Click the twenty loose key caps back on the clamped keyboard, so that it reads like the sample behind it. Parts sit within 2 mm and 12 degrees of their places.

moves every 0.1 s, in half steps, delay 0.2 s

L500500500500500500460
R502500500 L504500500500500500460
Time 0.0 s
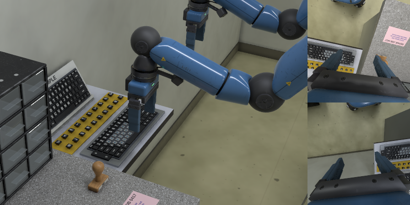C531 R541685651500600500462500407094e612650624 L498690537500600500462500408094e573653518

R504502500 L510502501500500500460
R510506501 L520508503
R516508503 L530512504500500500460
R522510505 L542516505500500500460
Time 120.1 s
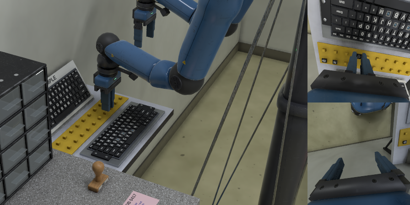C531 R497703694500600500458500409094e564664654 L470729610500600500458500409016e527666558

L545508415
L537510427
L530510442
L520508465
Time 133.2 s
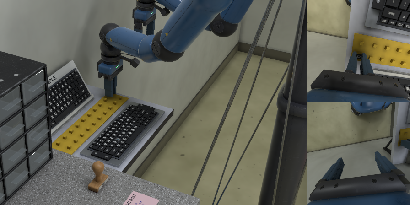C531 R497703694500600500458500409094e564664654 L469734644500600500458500409016e515654582

L500490500
L502482494500504500500
L506484472500522500500
L508488445500538500500
L513492423500550500500
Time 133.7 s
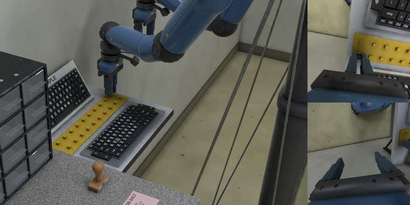C531 R497703694500600500458500409094e564664654 L469732644500600500457500410016e516654581

L514492409500558500500
L516492403500562500500
L516494403500562500500
L514498403498560500500
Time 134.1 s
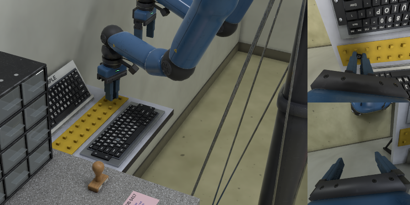C531 R497703694500600500458500409094e564664654 L472729628500600500428500431016e523663567

L514500403498560500500
L516502405498562500500
L516504405498562500500
L514506405500560500500
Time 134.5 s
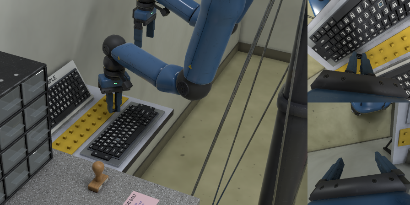C531 R497703694500600500458500409094e564664654 L475728606500600501404500471016e534668552

L514508407500560500500
L513508421498556502500
L510508437498546502500
L506506462498530500500
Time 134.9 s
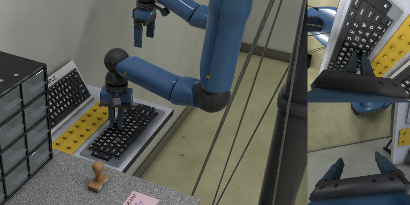C531 R497703694500600500458500409094e564664654 L478730585500600501402500518016e545669541

L503502482498514500500
hold
hold
L500500500500500500500
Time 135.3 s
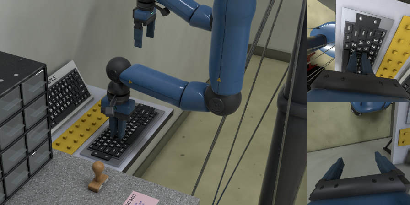C531 R497703694500600500458500409094e564664654 L480731576500600500409500541016e551669538

L500500500
hold
L500506500
L500510500
L498510500
